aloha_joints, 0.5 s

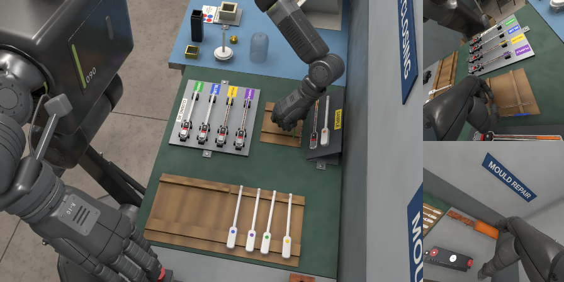R joints 40 111 -10 125 105 -73 31, 312 -383 494, 0 0 -100, 100 0 0, 96, tips 15 -12 123, 21 106 124, 4 106 125, -13 107 122, -28 104 102. L joints 65 42 -95 67 101 -77 -129, 429 303 28, 20 12 -97, 85 47 23, 4, tips 17 -33 106, 18 -61 108, 6 -44 74, -9 -40 66, -21 -39 60. Torso joints 380. Base. Camera 532 -590 1102, -22 56 -80, 93 36 0
[1.130, 0.730, -1.663, 1.171, 1.754, -1.337, -2.259, 0.04, 0.017, -0.033, 0.106, 0.018, -0.061, 0.108, 0.006, -0.044, 0.074, -0.009, -0.040, 0.066, -0.021, -0.039, 0.060, 0.707, 1.945, -0.167, 2.187, 1.829, -1.278, 0.536, 1.00, 0.015, -0.012, 0.123, 0.021, 0.106, 0.124, 0.004, 0.106, 0.125, -0.013, 0.107, 0.122, -0.028, 0.104, 0.102, 0.380, 0.000, 0.000, 0.000]

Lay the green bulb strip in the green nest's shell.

[1.148, 0.567, -1.715, 0.890, 1.806, -1.522, -2.632, 0.04, 0.017, -0.034, 0.106, 0.018, -0.061, 0.108, 0.006, -0.044, 0.074, -0.009, -0.040, 0.066, -0.021, -0.039, 0.060, 0.708, 1.945, -0.168, 2.188, 1.829, -1.277, 0.536, 1.00, 0.015, -0.012, 0.123, 0.021, 0.106, 0.124, 0.004, 0.106, 0.125, -0.013, 0.107, 0.122, -0.028, 0.104, 0.102, 0.380, 0.000, 0.000, 0.000]
